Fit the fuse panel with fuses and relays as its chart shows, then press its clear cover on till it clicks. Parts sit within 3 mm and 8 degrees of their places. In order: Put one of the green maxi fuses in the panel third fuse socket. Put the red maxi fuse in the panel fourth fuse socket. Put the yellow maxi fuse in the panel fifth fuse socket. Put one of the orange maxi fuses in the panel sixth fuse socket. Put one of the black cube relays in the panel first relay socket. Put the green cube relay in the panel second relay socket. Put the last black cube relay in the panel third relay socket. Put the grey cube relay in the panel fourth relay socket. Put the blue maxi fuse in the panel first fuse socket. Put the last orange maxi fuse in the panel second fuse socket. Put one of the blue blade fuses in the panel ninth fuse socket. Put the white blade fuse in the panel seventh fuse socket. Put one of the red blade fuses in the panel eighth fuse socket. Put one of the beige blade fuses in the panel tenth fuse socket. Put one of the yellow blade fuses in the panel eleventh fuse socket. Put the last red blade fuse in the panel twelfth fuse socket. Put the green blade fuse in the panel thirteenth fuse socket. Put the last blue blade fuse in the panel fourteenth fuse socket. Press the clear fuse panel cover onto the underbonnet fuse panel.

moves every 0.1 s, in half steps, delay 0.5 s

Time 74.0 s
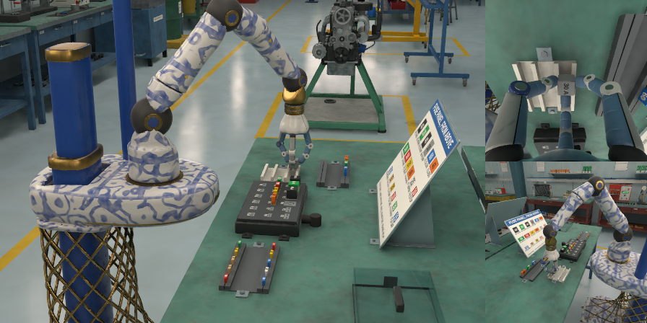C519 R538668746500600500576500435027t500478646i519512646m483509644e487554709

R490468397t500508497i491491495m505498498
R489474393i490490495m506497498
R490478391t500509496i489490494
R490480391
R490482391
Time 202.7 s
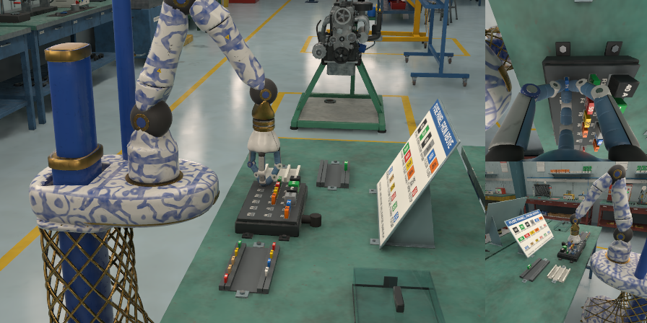C519 R513667694500600500577500436005t500491645i508508646m491506646e462541689

R499486403t500496502i504500501m497501501
R499492393t500496502i504500502
R498498389m498501501
R496502388t500498501
R496502390m499501501
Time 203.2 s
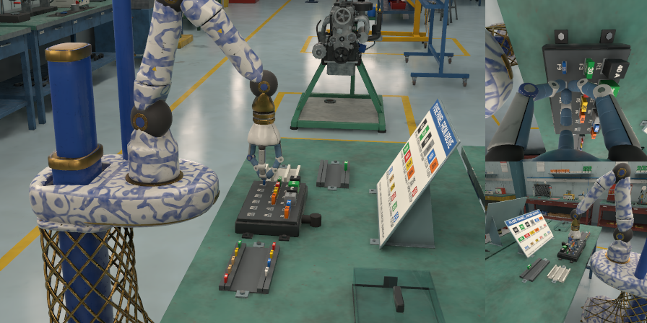C519 R513660685500600500577500436007t500489644i509508645m490506645e456539689

R498504391i501500500
R498504391
R498506391
R498506391
R497506393
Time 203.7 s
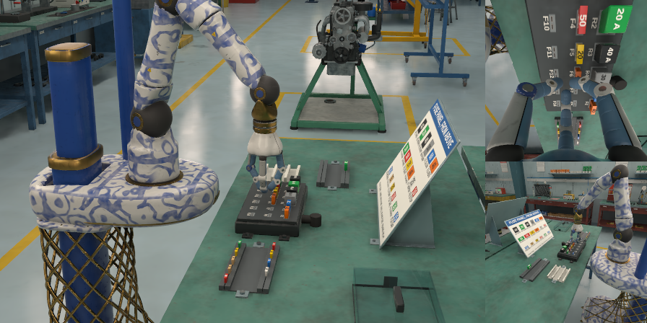C519 R512659656500600501577501436013t500485647i513508647m487507646e459541680

R498506391
R497508393e510532439
R497508393
R498508391
R499510393
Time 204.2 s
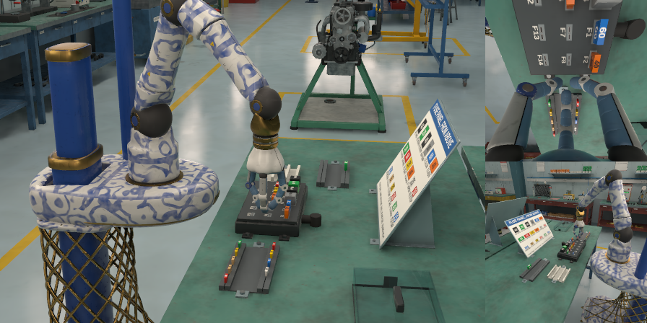C519 R512660627500600501577501436015t500485647i513508647m487508647e464546666

R499512395
R498512397496500499500
R499512412
R499514432
R499516457
